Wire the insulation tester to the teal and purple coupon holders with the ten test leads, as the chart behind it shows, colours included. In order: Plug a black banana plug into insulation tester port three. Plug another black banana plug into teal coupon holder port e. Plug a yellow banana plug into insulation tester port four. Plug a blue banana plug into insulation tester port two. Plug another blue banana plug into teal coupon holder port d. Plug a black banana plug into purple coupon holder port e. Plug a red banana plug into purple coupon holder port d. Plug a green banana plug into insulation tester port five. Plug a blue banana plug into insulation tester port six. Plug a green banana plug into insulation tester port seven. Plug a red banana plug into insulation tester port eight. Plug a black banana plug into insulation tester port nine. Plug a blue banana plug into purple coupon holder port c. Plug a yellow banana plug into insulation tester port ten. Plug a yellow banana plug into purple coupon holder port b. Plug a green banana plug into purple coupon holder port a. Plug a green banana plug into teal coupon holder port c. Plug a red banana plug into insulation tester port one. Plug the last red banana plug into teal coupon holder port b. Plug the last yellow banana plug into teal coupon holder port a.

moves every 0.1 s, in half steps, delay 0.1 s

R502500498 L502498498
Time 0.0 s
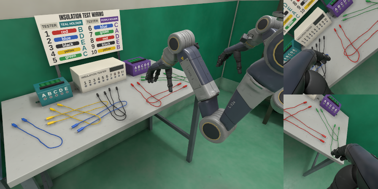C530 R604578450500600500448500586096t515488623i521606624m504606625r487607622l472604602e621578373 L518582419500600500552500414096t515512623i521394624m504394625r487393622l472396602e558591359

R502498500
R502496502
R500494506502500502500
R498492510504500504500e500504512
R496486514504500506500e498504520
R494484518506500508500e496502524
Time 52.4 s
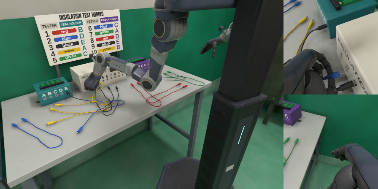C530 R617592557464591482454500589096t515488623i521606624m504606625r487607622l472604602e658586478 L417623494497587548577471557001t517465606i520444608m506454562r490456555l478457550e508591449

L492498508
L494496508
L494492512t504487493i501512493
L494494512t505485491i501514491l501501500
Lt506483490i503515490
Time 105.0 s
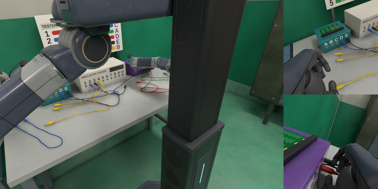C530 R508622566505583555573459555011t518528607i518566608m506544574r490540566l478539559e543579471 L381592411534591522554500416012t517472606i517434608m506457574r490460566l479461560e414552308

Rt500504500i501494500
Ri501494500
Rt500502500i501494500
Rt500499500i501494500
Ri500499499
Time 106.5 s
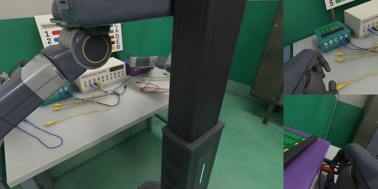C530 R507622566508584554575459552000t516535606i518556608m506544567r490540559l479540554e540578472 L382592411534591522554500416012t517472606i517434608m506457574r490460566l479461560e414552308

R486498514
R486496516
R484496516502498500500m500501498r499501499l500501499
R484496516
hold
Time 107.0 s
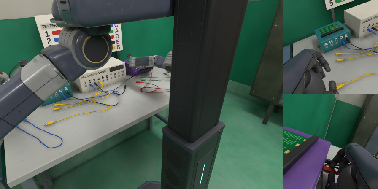C530 R507622567508584554576459551000t514536605i518556608m506544564r490541557l478541552e538576473 L382592410534591522554500416012t517472606i517434608m506457574r490460566l479461560e414552309

Rr500501499
R492498508500494500500
R498498502500492500500e518502500
R500498500500492500500
R502498498500494500500
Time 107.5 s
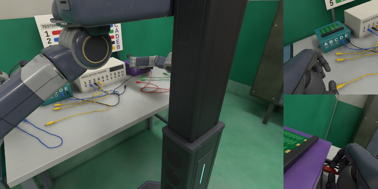C530 R507622567508584554575459552000t514536605i518556608m506545563r490542556l478542551e540577473 L381592410534591522554500416012t517472606i517434608m506457574r490460566l479461560e414552309

hold
R500498498500498500500
hold
hold
Rr500501500
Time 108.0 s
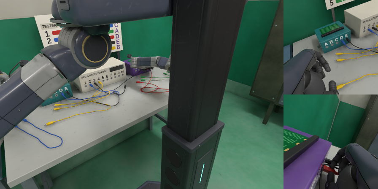C530 R507622567506584555573459555000t516536606i519556609m506545563r490542556l478542551e543578472 L381592411534591522554500416012t517472606i517434608m506457574r490460566l479461560e414552308

Rt504515492i504484489m500500502r500500501l501499501
Rt503504498i501498496m500499507r500499504l500499503
Rt502494501i499508499m500500508r500499506l500498504
Rt502492501i499510499m500500505r500499505
Rt501491502i499510500m500500502l501498504
Rt500496500i499505500m500500502r500500502
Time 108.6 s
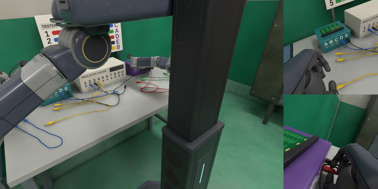C530 R507621567506583555573459555007t518531606i518562607m506544570r490541562l478540555e543578472 L381592411534591522554500416012t517472606i517434608m506457574r490460566l479461560e414552308

Ri500501501m500499504r500500502l501499503
Rt500501499r500500502
Rr500500502
Ri500499500l500501501
R504500496r500499501
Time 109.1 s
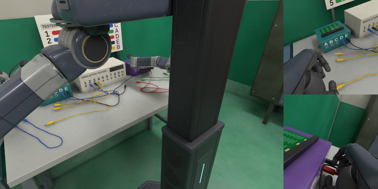C530 R507621567506584555573459555012t518527606i518567608m506543574r490541565l479538559e543578472 L381592411534591522554500416012t517472606i517434608m506457574r490460566l479461560e414552308

R506500494r500499501
hold
hold
hold
Rt500505501i501495500
hold
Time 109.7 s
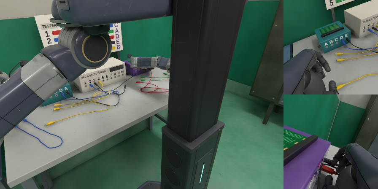C530 R507622566506584555573459555011t518528606i518566608m506543574r490540566l479539559e543578472 L381592411534591522554500416012t517472606i517434608m506457574r490460566l479461560e414552308

Rt500504500i501495500
Rt500502500i500495500
Ri500495500
Rt500502500i500495500
Rt500498499i500499499
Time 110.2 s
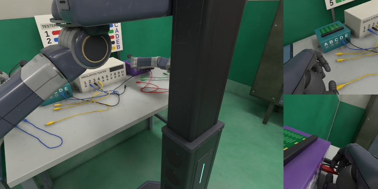C530 R507622566506584555573459555003t518533607i518559608m506543574r490540566l479539559e543578472 L381592411534591522554500416012t517472606i517434608m506457574r490460566l479461560e414552308

Rt501508496i502491495m500500498r500500499l500500499
Rt502517490i504484489m500500497r500500497l500500497
Rt503523486i505479485m500500497l501500497
R500498500m500500497r500500497
R498496502500502500500m500500497r500500497l501501498
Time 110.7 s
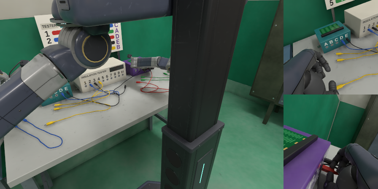C530 R508622566506584555573459555000t518535606i519556607m506543572r490540564l479539557e543578472 L381592411534591522554500416012t517472606i517434608m506457574r490460566l479461560e414552308

R494496504500504500500m500500497l501500498
R490496506502504500500t503521487i505479485m500500497r500500497l500500498
R488496510502504502500i505478485m500500497r500500497l500500498
R486496512
R486494512500500500500m500500497r500501497l500501498
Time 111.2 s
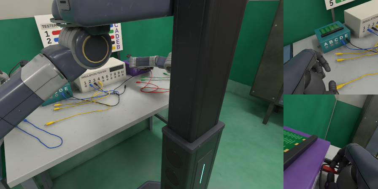C530 R507622566508583554576459551000t516536605i518557608m507543567r490540559l479540554e540577473 L382592411534591522554500416012t517472606i517434608m506457574r490460566l479461560e414552309

R484496514
R484496516
R484496516m500501498r499501499l500501499
hold
R486496514
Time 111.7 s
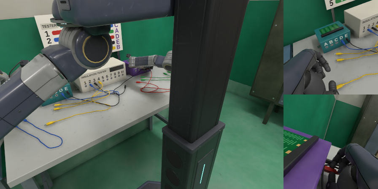C530 R507622567509584554576459551000t514536605i518557608m507544563r490541557l478541552e538576474 L382592410534591522554500416012t517472606i517434608m506457574r490460566l479461560e414552309

R490498512m500501500r500502499
R496498506500492500500
R500498500500490500500
R502498498500492500500
R502498496
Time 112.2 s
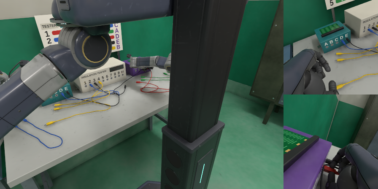C530 R507622567506584555574459554000t515536605i518557608m507545563r490543556l478542551e541577473 L381592411534591522554500416012t517472606i517434608m506457574r490460566l479461560e414552309

hold
hold
hold
Rt504519488i504480486
Rt503509496i502491493m500499505r500498504l500500502
Rt502497501i500504498m500498508r500497508l501497505
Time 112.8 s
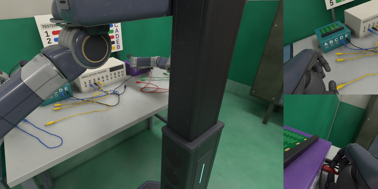C530 R507622567506584555573459555000t516536606i519557608m507545563r490543556l478542551e543578472 L381592411534591522554500416012t517472606i517434608m506457574r490460566l479461560e414552308

Rt502492501i499509499m500499507r500498506l500498504
Rt502491501i499510500l500499503
Rm500500502r500500502l500500502
Rt500498500i500502500m500500504r500500502
Rr500500502l501500502
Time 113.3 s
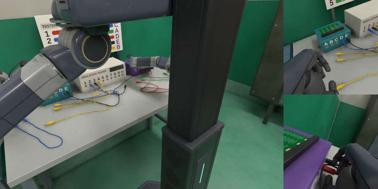C530 R507622567506584555573459555013t518527607i518566608m507544571r490540563l478540556e543578472 L381592411534591522554500416012t517472606i517434608m506457574r490460566l479461560e414552308

Ri500499500r500500502
Rl500500502
R504498498t500501500
R506500496l500500501
R506500496
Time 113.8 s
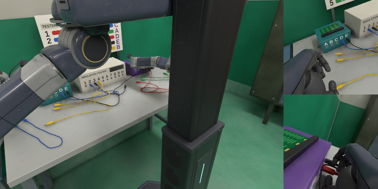C530 R507621566506584555573459555012t518528607i518566607m507543574r490540566l478539559e543578472 L381592411534591522554500416012t517472606i517434608m506457574r490460566l479461560e414552308

hold
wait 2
Rt499505500i500495501
hold
R502498498t500504500i501495500
Ri501494500
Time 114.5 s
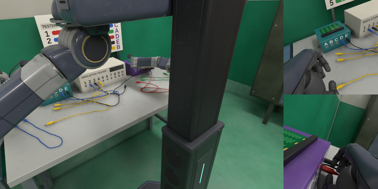C530 R508622566506584555573459555007t517531607i518563609m507543574r490540566l478539559e543578472 L381592411534591522554500416012t517472606i517434608m506457574r490460566l479461560e414552308

Ri501494499
Rt500497500i500495500
Rt500499499i500499499
Rt501509496i502491495m500500498r500500499l501500499
Rt502518491i503484490m500500497r500500497l501500497
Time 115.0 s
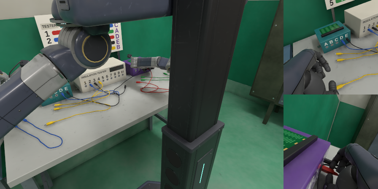C530 R508621566506584555573459555004t517531607i518557608m507543574r490540566l478539559e543579472 L381592411534591522554500416012t517472606i517434608m506457574r490460566l479461560e414552308

Rt503523487i504480485m500500497
R500498500i504480485m500500497r500500497
R496498502500502500500t503522487i504479485m500500497r500500497l500500498
R494498504500504500500m500500497l500500498
R492498508500504502500t503522486i505478484m500500497r500500497l500501498
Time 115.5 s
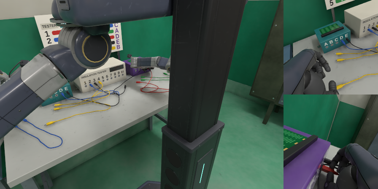C530 R508622566506584554573459554000t517535606i519556608m507544570r490540562l479539556e543578472 L381592411534591522554500416012t517472606i517434608m506457574r490460566l479461560e414552308

R490496510502504502500m500500497r500500497l501501498
R490496514
R488496516500500500500m500500497r500501497l500501498
R488496516
R488496516
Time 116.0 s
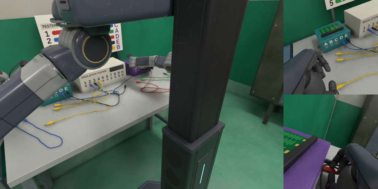C530 R507622567508584554576459551000t514536606i518557608m507544566r490540559l479540553e539576474 L382592410534591522554500416012t517472606i517434608m506457574r490460566l479461560e414552309

R486496516m500501498r500501499l500501499
hold
R486498514
R490498510502496500500r499501499
R496498504500492500500
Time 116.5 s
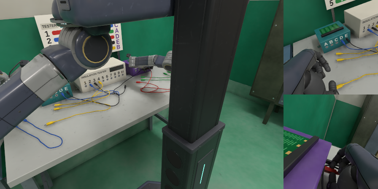C530 R507622567509584554576459551000t512536605i518557608m507545563r490542557l478542551e538576474 L382592410534591522554500416012t517472606i517434608m506457574r490460566l479461560e414552309

R500498500500492500500
R502498496500492500500
R502498496
R502498496
hold
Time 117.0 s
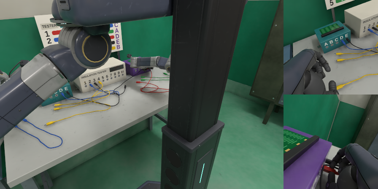C530 R507622567506584555573459555000t514536605i518557608m507545563r490542556l478542551e542578472 L381592411534591522554500416012t517472606i517434608m506457574r490460566l479461560e414552309

hold
Rr500501500
Rt505515491i504484489m500500502r500500502l501499501
Rt504503499i501498496m500499507r500498506l501499503
Rt502493502i499508499r500498505l501498504
Rt502492502i499510499m500499505r500499507l501498507
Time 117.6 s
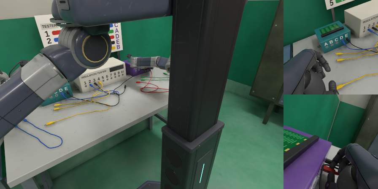C530 R507622567506584555573459555000t516535606i518557608m507544565r490542558l479541552e543578472 L381592411534591522554500416012t517472606i517434608m506457574r490460566l479461560e414552308

Rt501491502i498510500
Rt500496500i499504501m499500505r500500504l500499504
Rt500500499
Ri500499500
Ri500499500
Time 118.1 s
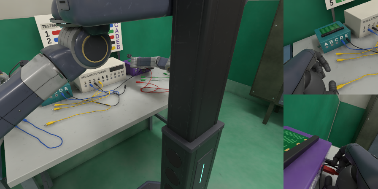C530 R507621567506584555573459555013t517527607i517567608m506543573r490540566l479539560e543578472 L381592411534591522554500416012t517472606i517434608m506457574r490460566l479461560e414552308

hold
R504500498
R506500496
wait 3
Rt500504500i501495500
hold
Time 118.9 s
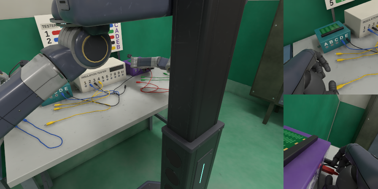C530 R507622566506584555573459555012t517528607i517566608m506543574r490540566l479539560e543579471 L381592411534591522554500416012t517472606i517434608m506457574r490460566l479461560e414552308

Ri501495500
Rt500502500i500495500
Rt500502500i500495500
Rt500501500i500494500
Rt500497500i501494500
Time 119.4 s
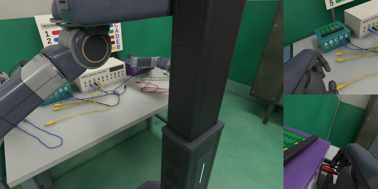C530 R508622566506584555573459555004t517532607i518560608m506543574r490540566l479539560e543579471 L381592411534591522554500416012t517472606i517434608m506457574r490460566l479461560e414552308

Rt500500499i500498499
R502500498t501510495i502491494m500500498r500500499l500500499
Rt502519490i503484488m500500497r500500497l501500497
Rt503523487i505480485
R502498498m500500497r500500497
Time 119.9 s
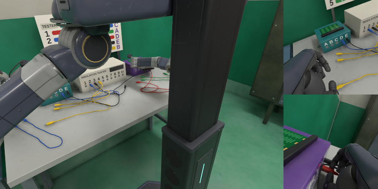C530 R508622566506584555573459555001t518534605i519556608m506543573r490540565l479539559e543579471 L381592411534591522554500416012t517472606i517434608m506457574r490460566l479461560e414552308

R500498500i504479485m500500497r500500497l501500497
R498498502500502500500t503522487m500500497
R494498504500504500500m500500497r500500497
R492498508500504500500t503522486i505478484m500500497r500501497l500500498
R490498510502504502500
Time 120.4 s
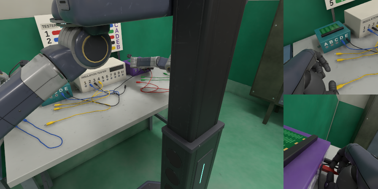C530 R507622566507584554574459553000t517535606i519556608m506543568r490540561l480539555e542578472 L381592411534591522554500416012t517472606i517434608m506457574r490460566l479461560e414552308

R488498512m500500497r500501497l500501498
R486498514
R486498514500498500500
R486498516m500501498r500501499l500501499
R484498516
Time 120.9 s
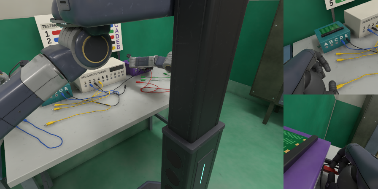C530 R507622567508584554576459551000t515536605i518557608m506544564r490541557l479540552e539576473 L382592410534591522554500416012t517472606i517434608m506457574r490460566l479461560e414552309

hold
R486496514r499501499l500501499
R488496512
R494496506500494500500
R500496500500490500500
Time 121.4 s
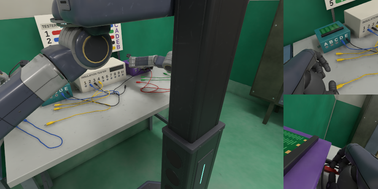C530 R507622567508584554576459551000t513536605i518557608m506545563r490543556l478541551e538576474 L382592410534591522554500416012t517472606i517434608m506457574r490460566l479461560e414552309

R502498498
R502498496500494500500
hold
hold
R502498496
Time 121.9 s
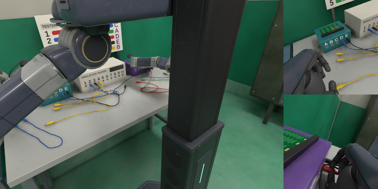C530 R507622567505584554573460555000t515536606i518557608m506545563r490543556l478542551e543579472 L381592411534591522554500416012t517472606i517434608m506457574r490460566l479461560e414552308

R506498492
R510498490
R512498486e514504498
R514498484
R514498484
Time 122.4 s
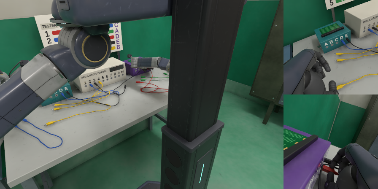C530 R508622565505584554573459555000t517536606i518556609m506545563r490543556l478542551e545579471 L381593411534591522554500416012t517472606i517434608m506457574r490460566l479461560e414552308

R514498484
R514500486
R514500486
R514500484500502498500
R520502476490506492500
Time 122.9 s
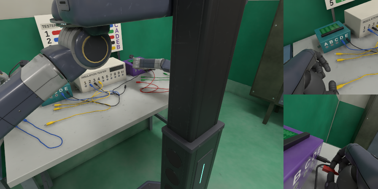C530 R511621561505584555573459555000t516536606i518556609m506545563r490543556l478542551e549582467 L381592411534591522554500416012t517472606i517434608m506457574r490460566l479461560e414552308

R526502470480512484500
R525504466474514480500
R523504468474514480500
R522502472478512484500
R518502478484510488500
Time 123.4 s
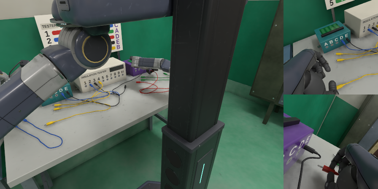C530 R517623554520589540573459555000t516536606i518556609m506545563r490543556l478542551e547582468 L381592411534591522554500416012t517472606i517434608m506457574r490460566l479461560e414552308

R512500488
hold
R502498498
hold
R500498500
R494490504506496506500
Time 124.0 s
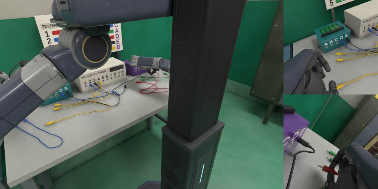C530 R520623549528591530573459555000t516536606i518556609m506545563r490543556l478542551e546582468 L381592411534591522554500416012t517472606i517434608m506457574r490460566l479461560e414552308

R488480510514492512500
R484476512520490514500
R480476514522488516500e518504494
R474482520522488512500
R470490526520490508500
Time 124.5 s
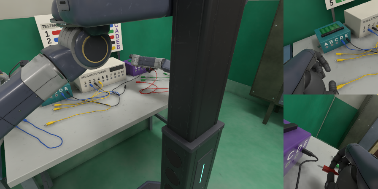C530 R515618553517588544573459555000t516536606i518556609m506545563r490543556l478542551e549583466 L381592411534591522554500416012t517472606i517434608m506457574r490460566l479461560e414552308

R466496529518492504500
R470502526516494502500
R480516516510496500500
R492528506506498498500
R498534502504498498500
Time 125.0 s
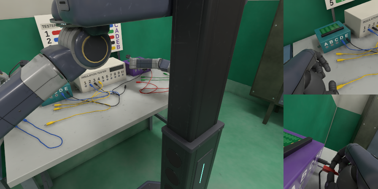C530 R507618560511581558571453553000t516536606i518556609m506545563r490543556l478542551e545581469 L381592411534591522554500416012t517472606i517434608m506457574r490460566l479461560e414552308

R500534500502500498500
R502526498
R502512500
R506492502496500504500
R512474504494498508500
